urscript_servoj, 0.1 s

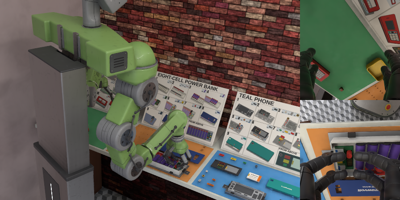R joints -10 -37 44 102 136 126 36, 368 -142 27, 13 4 -99, -33 94 -1, 12, tips 19 -14 131, 18 14 131, -18 13 130, -18 -13 130. L joints 45 -30 80 62 121 147 -127, 338 456 111, 0 0 -100, 92 -39 0, 126, tips 18 74 147, 18 -74 147, -18 -74 147, -18 74 147. Torso joints 722. Base. Camera -628 -1095 1029, 58 68 -45, 77 -64 4
servoj([-0.1773, -0.6421, 0.7736, 1.7758, 2.3741, 2.2071, 0.6295]) # right
rq_move(230) # right
set_thumb([0.019, -0.014, 0.131]) # right
set_index([0.018, 0.014, 0.131]) # right
set_middle([-0.018, 0.013, 0.130]) # right
set_ring([-0.018, -0.013, 0.130]) # right
servoj([0.7869, -0.5233, 1.4042, 1.0754, 2.1036, 2.5688, -2.2240]) # left
rq_move(0) # left
set_thumb([0.018, 0.074, 0.147]) # left
set_index([0.018, -0.074, 0.147]) # left
set_middle([-0.018, -0.074, 0.147]) # left
set_ring([-0.018, 0.074, 0.147]) # left
set_torso([0.722])
set_base([0.000, 0.000, 0.0000])

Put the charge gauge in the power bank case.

servoj([-0.1984, -0.6350, 0.7964, 1.7677, 2.3490, 2.2424, 0.6274]) # right
rq_move(226) # right
set_thumb([0.019, -0.015, 0.130]) # right
set_middle([-0.018, 0.015, 0.131]) # right
set_ring([-0.018, -0.015, 0.131]) # right
set_base([0.000, 0.000, -0.0001])
